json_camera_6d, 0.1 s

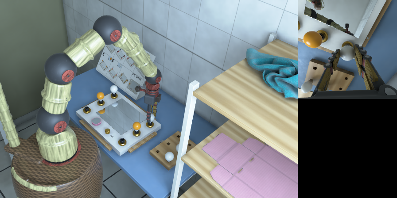R 9 93 1719, -5 75 66, 35 -61 71, 42. Base. Camera 1307, 5 -75 -66
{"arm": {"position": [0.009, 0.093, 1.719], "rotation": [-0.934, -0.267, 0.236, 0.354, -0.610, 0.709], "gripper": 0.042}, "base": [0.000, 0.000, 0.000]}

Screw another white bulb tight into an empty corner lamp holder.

{"arm": {"position": [0.008, 0.094, 1.719], "rotation": [-0.632, -0.534, 0.561, 0.774, -0.395, 0.496], "gripper": 0.037}, "base": [0.000, 0.000, 0.000]}
